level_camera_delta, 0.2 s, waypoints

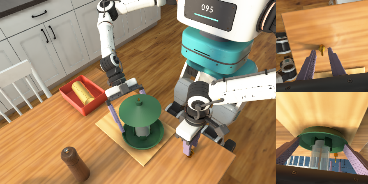R -64 652 488, 36 70 -62, 86 1 51, 128. L 124 644 357, 0 100 0, -69 0 -73, 34. Base. Camera 1450, -7 70 71, 100 9 0

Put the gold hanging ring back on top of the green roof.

R500508501501501500500 L500518500500500500500 B500500500
